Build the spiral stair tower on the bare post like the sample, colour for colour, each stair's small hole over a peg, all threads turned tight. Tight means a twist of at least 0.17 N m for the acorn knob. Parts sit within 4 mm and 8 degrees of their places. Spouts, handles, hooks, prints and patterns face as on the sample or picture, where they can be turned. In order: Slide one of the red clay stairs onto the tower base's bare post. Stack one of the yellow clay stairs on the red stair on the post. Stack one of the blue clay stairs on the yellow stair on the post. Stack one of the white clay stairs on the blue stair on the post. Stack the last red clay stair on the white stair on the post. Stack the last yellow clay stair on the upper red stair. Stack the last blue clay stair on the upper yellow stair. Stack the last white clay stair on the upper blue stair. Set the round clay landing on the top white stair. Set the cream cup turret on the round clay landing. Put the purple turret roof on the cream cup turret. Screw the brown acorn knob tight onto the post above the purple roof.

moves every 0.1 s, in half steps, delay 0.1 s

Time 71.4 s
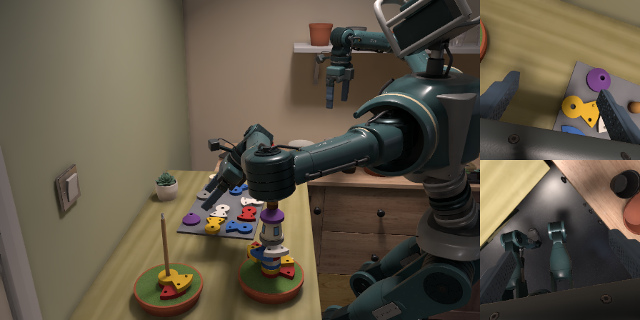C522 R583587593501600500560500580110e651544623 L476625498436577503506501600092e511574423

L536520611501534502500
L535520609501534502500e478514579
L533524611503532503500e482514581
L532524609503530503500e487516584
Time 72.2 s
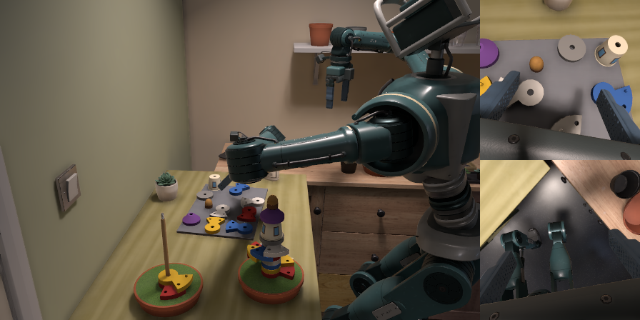C522 R583587593501600500560500580110e651544623 L490636546442575532549500587092e502581457

L526530593e517524595
L522526579e520520580
L515518555
L508510535
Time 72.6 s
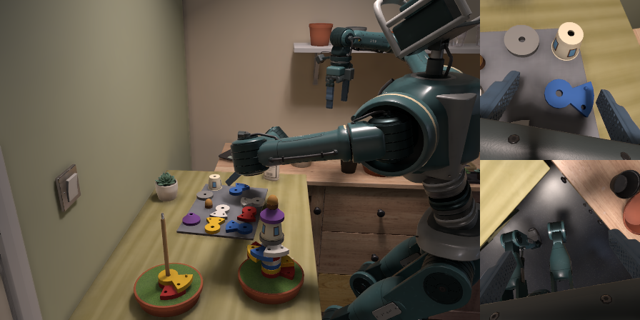C522 R583587593501600500560500580110e651544623 L496643567442574534551500586092e506587480

L503504516
hold
hold
hold
hold
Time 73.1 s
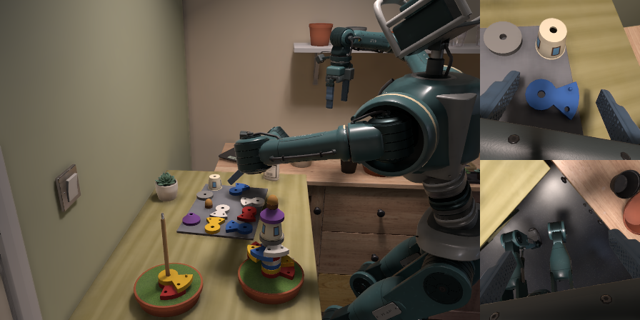C522 R583587593501600500560500580110e651544623 L496644570442574534551500586092e507588482

L499500498
hold
L499500498
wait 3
L500508500
L499518498500498500500
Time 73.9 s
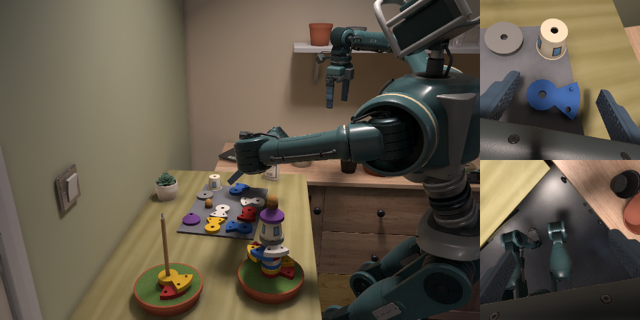C522 R583587593501600500560500580110e651544623 L496644570442574534551500586092e507588482

L499530498
L500536500
L500534500
L500528500
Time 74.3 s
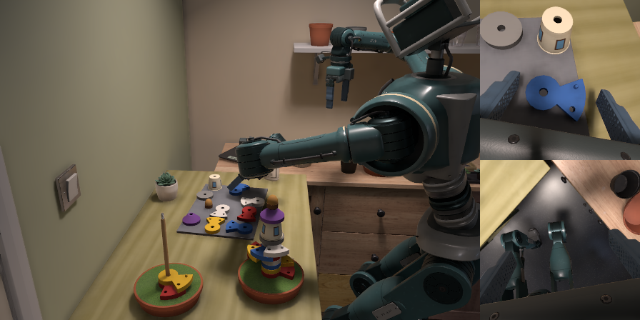C522 R583587593501600500560500580110e651544623 L496650570442574533550500587092e508591482

L500520500
L500514500
hold
hold
